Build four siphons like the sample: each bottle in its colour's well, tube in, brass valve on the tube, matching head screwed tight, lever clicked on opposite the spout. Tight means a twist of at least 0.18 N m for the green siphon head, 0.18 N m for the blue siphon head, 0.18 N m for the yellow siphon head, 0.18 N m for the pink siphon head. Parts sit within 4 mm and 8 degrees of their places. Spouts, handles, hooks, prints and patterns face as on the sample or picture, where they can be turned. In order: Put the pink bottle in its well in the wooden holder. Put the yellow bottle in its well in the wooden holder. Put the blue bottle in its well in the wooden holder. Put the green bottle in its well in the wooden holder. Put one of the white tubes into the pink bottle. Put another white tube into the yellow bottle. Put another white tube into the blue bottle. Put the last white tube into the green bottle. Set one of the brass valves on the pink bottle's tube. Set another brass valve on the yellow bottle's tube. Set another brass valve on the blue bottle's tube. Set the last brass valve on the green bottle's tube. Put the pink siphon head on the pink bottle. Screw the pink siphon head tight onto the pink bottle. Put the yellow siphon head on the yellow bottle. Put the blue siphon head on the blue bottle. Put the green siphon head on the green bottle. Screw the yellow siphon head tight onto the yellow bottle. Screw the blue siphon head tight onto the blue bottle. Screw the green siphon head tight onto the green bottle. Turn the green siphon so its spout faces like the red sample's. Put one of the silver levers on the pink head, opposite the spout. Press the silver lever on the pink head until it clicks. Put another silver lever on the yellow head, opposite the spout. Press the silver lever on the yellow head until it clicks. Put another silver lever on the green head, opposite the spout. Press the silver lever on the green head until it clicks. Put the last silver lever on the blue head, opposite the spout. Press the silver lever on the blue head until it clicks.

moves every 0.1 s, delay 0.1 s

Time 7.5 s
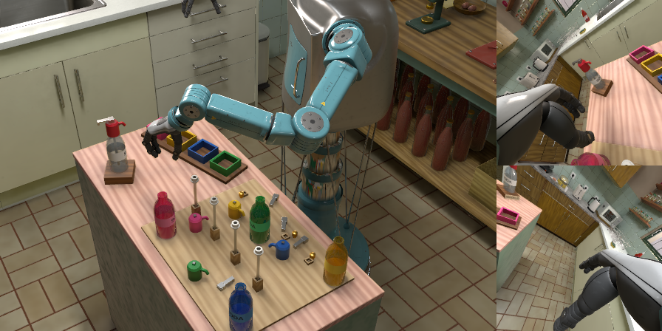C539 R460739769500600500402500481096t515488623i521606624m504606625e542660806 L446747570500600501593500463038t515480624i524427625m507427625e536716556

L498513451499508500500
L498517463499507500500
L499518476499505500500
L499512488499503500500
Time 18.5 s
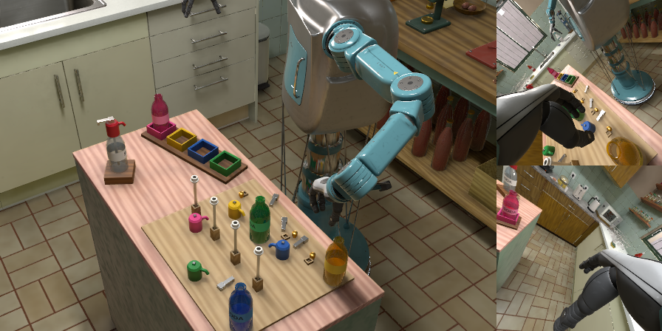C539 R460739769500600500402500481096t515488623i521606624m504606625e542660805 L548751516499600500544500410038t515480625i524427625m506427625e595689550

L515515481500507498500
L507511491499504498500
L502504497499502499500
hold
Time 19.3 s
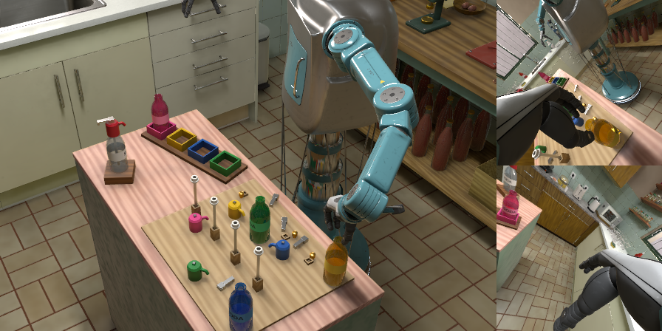C539 R460739769500600500402500481096t515488623i521606624m504606625e542660805 L554757509500600500536500407038t515480625i524427625m506427625e586694547

L500518500t500495500i500503500m500502500
L500512500t500493500i500505500m500505500
L500505500i500505500
Lt500494500i500505500m500505500
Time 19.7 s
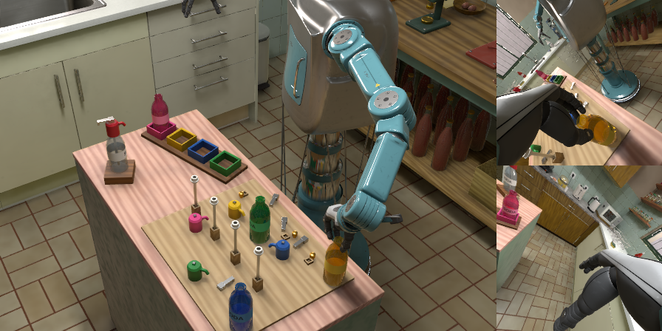C539 R460739769500600500402500481096t515488623i521606624m504606625e542660805 L554763509500600500536500407029t515475625i524430625m506430625e584696547

Lt500495500i500505500m500505500
Lt500495500i500505500m500505500
Lt500498500i500505500m500505500
Lt500500499i499500500m500505500
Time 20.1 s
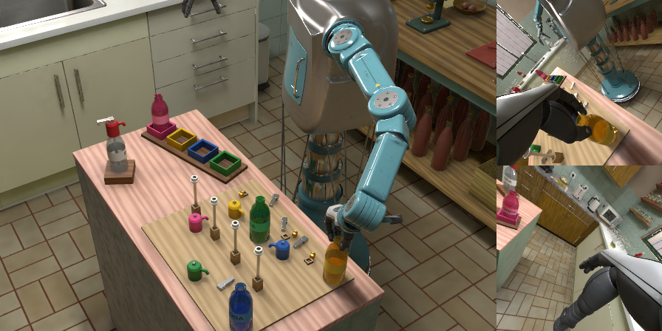C539 R460739769500600500402500481096t515488623i521606624m504606625e542660805 L555763509500600500536500407020t515470625i524435626m506435625e584696547

Lt500495498i499502499m500501499
Lt501489497i499503499m500501499
Lt501490498m500500499
Lt500492498m500502499
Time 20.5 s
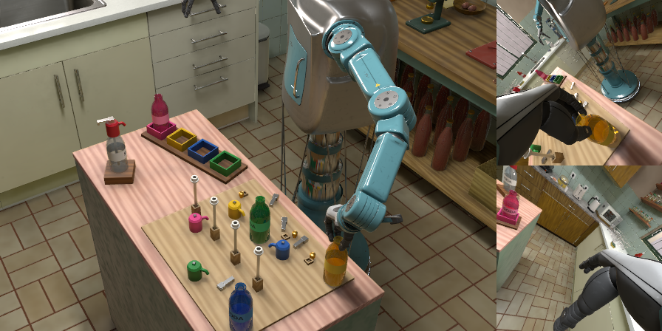C539 R460739769500600500402500481096t515488623i521606624m504606625e542660805 L555763509500600500536500407019t515470624i524436625m506436625e584696547

L500499500i500504499
L500491500i500505499m500503499
L499480503500499500500
L495473514500498500500
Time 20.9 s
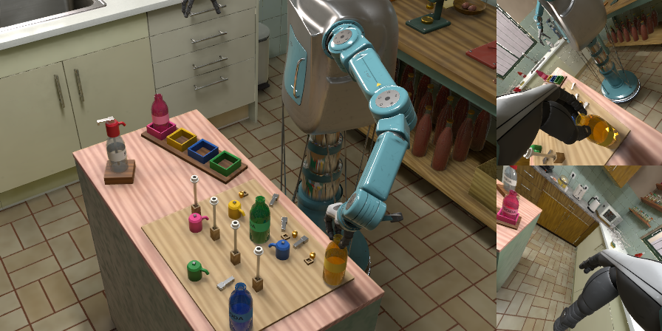C539 R460739769500600500402500481096t515488623i521606624m504606625e542660805 L555762509500600500536500407018t515469624i524435626m506436625e584696547

L490471527500498500500t501492498m500504498
L485478539500498500500i499505498
L481488548500497500500t501491498
L479495552501497500500
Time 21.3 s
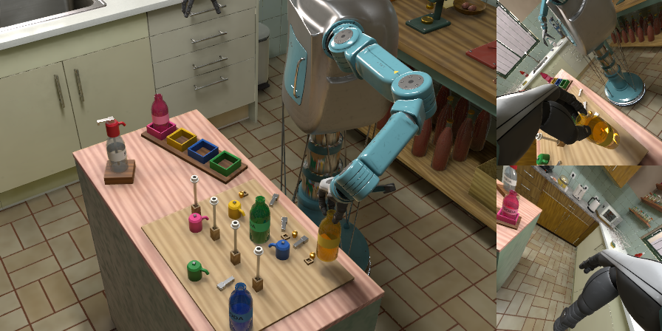C539 R460739769500600500402500481096t515488623i521606624m504606625e542660805 L550751522501600499539499408018t515469624i524436625m506436625e596688551

L477497552501497501500t502491498
L476498552501497501500
L475499551501497501500
L474499550501497501500
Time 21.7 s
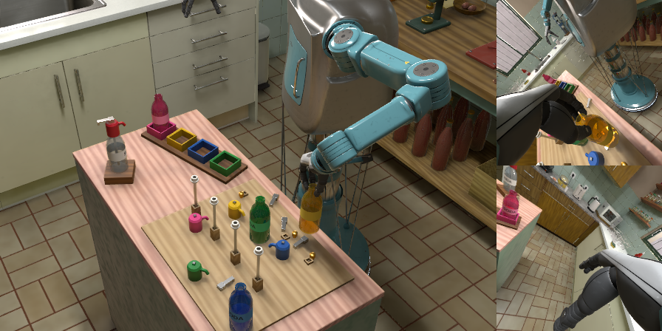C539 R460739769500600500402500481096t515488623i521606624m504606625e542660805 L540750544501600499543499410018t516469624i524436625m506436625e604683555

L473499550501497500500
L471499550501497500500
L470499549501497501500
L469499548501497501500
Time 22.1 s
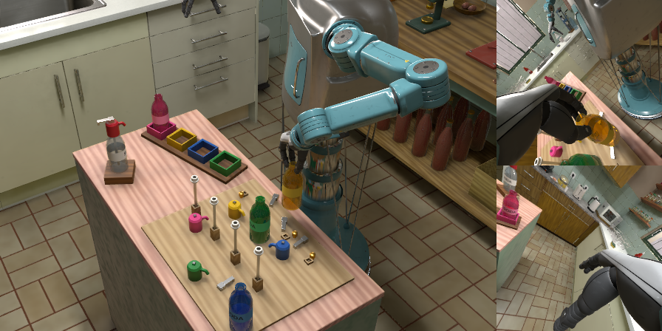C539 R460739769500600500402500481096t515488623i521606624m504606625e542660805 L529749565501600499547499412018t516469624i524436625m506436625e604682555

L468499547501497501500
L467499546501497500500
L466499545501497500500
L465499545
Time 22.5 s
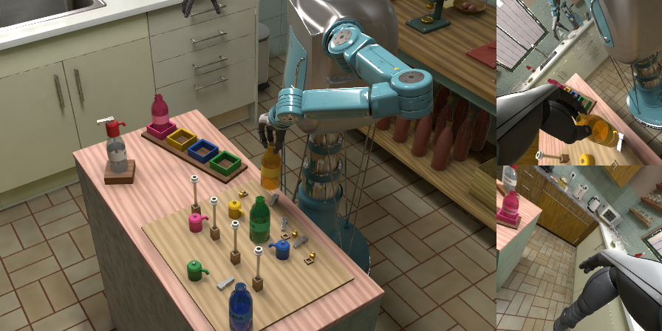C539 R460739769500600500402500481096t515488623i521606624m504606625e542660805 L515749586501600499550499414018t516469624i524436625m506436625e594686550

L465499544500497501500
L464499543500497501500
L463498542501497500500e443531498
L461498541501497500500
